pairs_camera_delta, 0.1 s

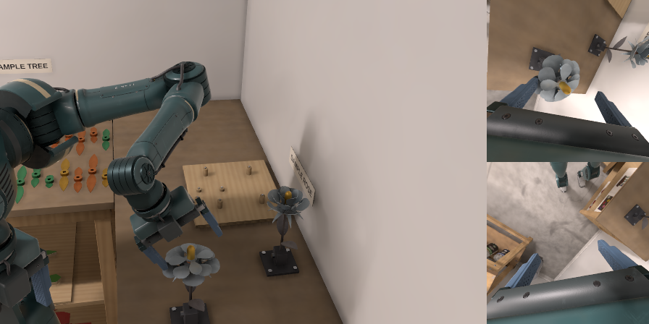R -300 210 658, -6 83 55, 47 -46 75, 110. L -102 159 980, 39 66 64, 85 -52 2, 110. Base. Camera 1800, 6 -83 -55

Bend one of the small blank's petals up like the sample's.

R: position x=+0 y=+0 z=+1 | L: position x=+2 y=+1 z=+2 | base forward=+0 left=+0 turn_left=+0.0
